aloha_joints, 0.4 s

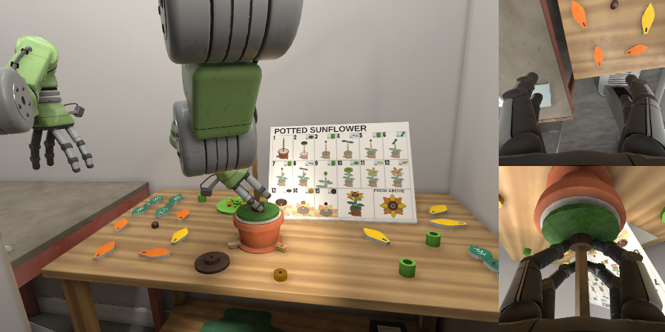R joints -41 6 23 62 104 110 145, 515 -34 119, 42 -49 -77, 76 64 1, 28, tips 18 -23 147, 18 21 146, -18 9 143, -18 -9 143. L joints 42 -38 79 73 64 -152 112, 325 419 247, 0 0 -100, 0 -100 0, 126, tips 18 74 147, 18 -74 147, -18 -74 147, -18 74 147. Torso joints 795. Base. Camera -149 -307 402, 88 40 -26, 39 -92 -7
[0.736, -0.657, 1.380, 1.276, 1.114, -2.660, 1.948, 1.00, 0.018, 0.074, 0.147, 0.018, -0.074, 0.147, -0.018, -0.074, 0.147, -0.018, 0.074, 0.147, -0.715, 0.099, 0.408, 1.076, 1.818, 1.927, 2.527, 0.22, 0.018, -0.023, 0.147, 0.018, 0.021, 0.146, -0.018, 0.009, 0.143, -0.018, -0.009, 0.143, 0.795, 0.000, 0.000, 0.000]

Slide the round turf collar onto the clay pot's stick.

[0.734, -0.653, 1.379, 1.271, 1.113, -2.660, 1.950, 1.00, 0.018, 0.074, 0.147, 0.018, -0.074, 0.147, -0.018, -0.074, 0.147, -0.018, 0.074, 0.147, -0.713, 0.107, 0.390, 1.068, 1.836, 1.898, 2.550, 0.10, 0.019, -0.016, 0.145, 0.017, 0.014, 0.144, -0.018, 0.014, 0.144, -0.018, -0.014, 0.144, 0.795, 0.000, 0.000, 0.000]
